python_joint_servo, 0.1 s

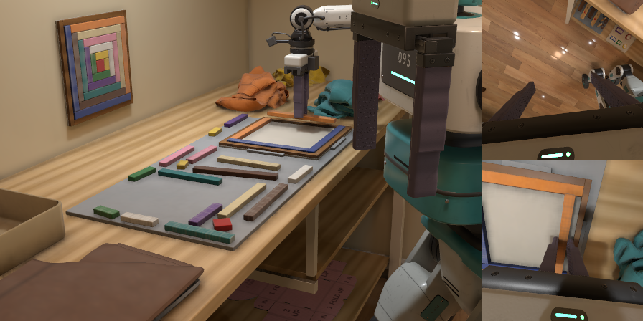R joints 81 128 -83 108 -84 88 19, 155 -617 59, 1 0 -100, -62 -79 -1, 20. L joints -4 125 21 89 126 -103 11, 369 450 301, 0 0 -100, 0 -100 0, 128. Torso joints 272. Base. Camera 620 998 507, -17 -93 -33, -98 19 -2
right.servo_j([1.411, 2.231, -1.450, 1.882, -1.474, 1.531, 0.323])
right.gripper.move(0.020)
left.servo_j([-0.078, 2.181, 0.370, 1.553, 2.194, -1.806, 0.200])
left.gripper.move(0.128)
torso.move(0.272)
base.move(0.000, 0.000, 0.000)

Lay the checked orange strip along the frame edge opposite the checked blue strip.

right.servo_j([1.395, 2.199, -1.474, 1.860, -1.472, 1.531, 0.321])
right.gripper.move(0.011)
left.servo_j([-0.079, 2.182, 0.371, 1.552, 2.194, -1.806, 0.200])
